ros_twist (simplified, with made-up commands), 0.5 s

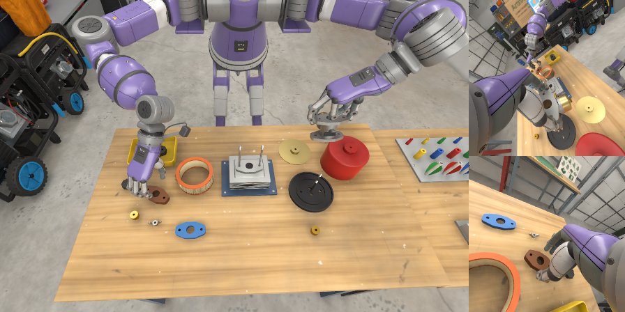R 618 -271 54, 1 -1 -100, 88 -47 1, 50, tips 15 15 125, 21 79 125, 4 79 126, -13 80 122. L 547 194 244, 0 0 -100, -1 100 0, 76, tips 15 -3 125, 23 -95 127, 6 -93 125, -10 -43 56. Base. Camera 939 -57 631, -59 2 -81, 3 100 1

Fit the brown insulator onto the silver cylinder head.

right_twist: {linear: {x: 0.021, y: -0.011, z: -0.067}, angular: {x: 0.02, y: 0.01, z: 0.00}}
right_gripper: {position: 0.056}
right_thumb: {thumb_x: 0.000, thumb_y: -0.006, thumb_z: 0.000}
right_index: {index_x: 0.000, index_y: 0.006, index_z: 0.000}
right_middle: {middle_x: 0.000, middle_y: 0.006, middle_z: 0.000}
right_ring: {ring_x: 0.000, ring_y: 0.006, ring_z: 0.000}
left_twist: {linear: {x: 0.000, y: 0.000, z: 0.000}, angular: {x: 0.00, y: 0.00, z: 0.00}}
left_gripper: {position: 0.061}
left_thumb: {thumb_x: 0.000, thumb_y: 0.000, thumb_z: 0.000}
left_index: {index_x: 0.000, index_y: 0.000, index_z: 0.000}
left_middle: {middle_x: 0.000, middle_y: 0.000, middle_z: 0.000}
left_ring: {ring_x: 0.000, ring_y: 0.000, ring_z: 0.000}
cmd_vel: {linear: {x: 0.000, y: 0.000}, angular: {z: 0.000}}
